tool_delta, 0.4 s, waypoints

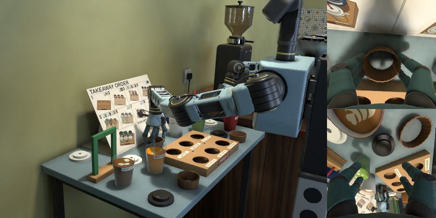R 286 484 1554, -31 94 -16, 47 1 -88, 87, tips 19 -51 131, 19 52 131, -19 52 131, -19 -52 131. L -17 585 1388, 0 100 0, 50 0 87, 65, tips 19 40 131, 19 -41 131, -19 -40 131, -19 40 131. Base. Camera 612, 1 30 95, 100 -4 0

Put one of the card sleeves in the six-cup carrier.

R500500500500500500501t500500500i500499500m500499500r500501500 L486505463500500500483t500494500i500508500m500507500r500494500
